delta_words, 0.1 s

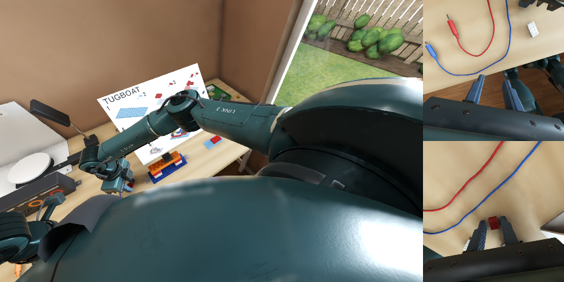R -326 557 194, 1 100 0, -11 0 99, 30. L -337 479 8, 1 100 0, 99 -1 11, 38. Base. Head -37 54. Camera 1349, 0 80 60, 100 0 0

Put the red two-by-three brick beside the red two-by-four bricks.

R up 5 tipaway 0 open 1 L away 1 B500500500
